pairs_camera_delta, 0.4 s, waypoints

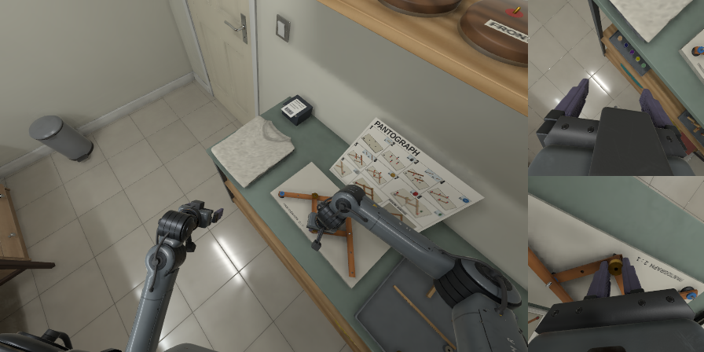R 204 208 790, 0 43 90, -97 -23 10, 24. L -207 121 720, 9 -4 100, 98 21 -8, 94. Base. Camera 860, 0 -43 -90

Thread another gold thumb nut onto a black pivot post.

R: position x=+0 y=+1 z=+0 rotation rx=+0.1 ry=+4.2 rz=+8.7 grip=+15 | L: position x=+0 y=+0 z=+0 | base forward=+0 left=+0 turn_left=+0.0
